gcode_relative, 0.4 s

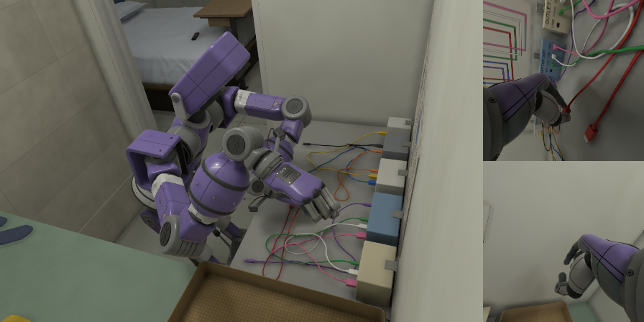R 607 -368 447, 46 -6 -89, 78 -45 43, 10, tips 17 29 107, 18 65 108, 7 43 74, -10 41 66. L 430 35 51, 14 67 -73, -99 14 -6, 3, tips 14 -34 125, 16 -59 126, 6 -44 66, -10 -42 58. Base. Camera 724 -865 1015, -39 68 -62, 91 38 -15

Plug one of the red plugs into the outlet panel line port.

T1 G91 G1 X0.0 Y0.0 Z0.0 A0.0 B0.0 C0.0 S10.3
T2 G91 G1 X-0.1 Y0.2 Z6.5 A0.0 B0.0 C0.0 S0.0
